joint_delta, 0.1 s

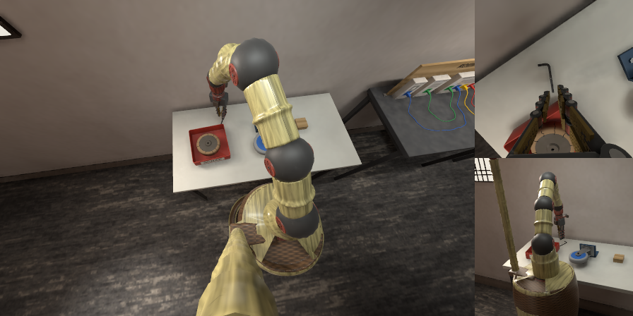R joints -24 40 13 85 0 41 -134, 640 271 911, 1 0 -100, -38 -92 -1, 18. Torso joints 266. Camera 36 194 1731, 36 -1 -93, -3 -100 0

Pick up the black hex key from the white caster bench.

R496538506474497490455500
